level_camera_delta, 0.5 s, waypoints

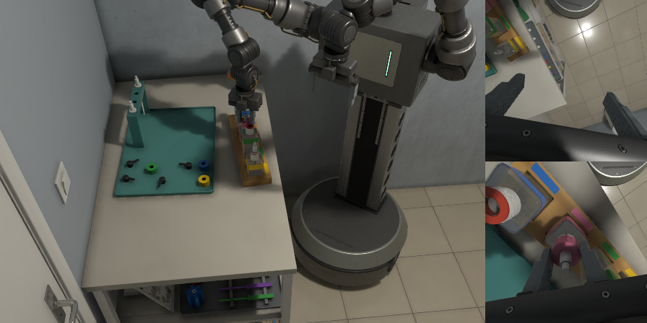R -30 1182 1392, -1 100 0, 93 1 -36, 37. L 218 879 1136, 0 100 0, 84 0 -54, 110. Base. Camera 1289, -3 71 71, 100 4 0

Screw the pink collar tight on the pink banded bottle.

R500501501500477500512 L500500501 B500500500
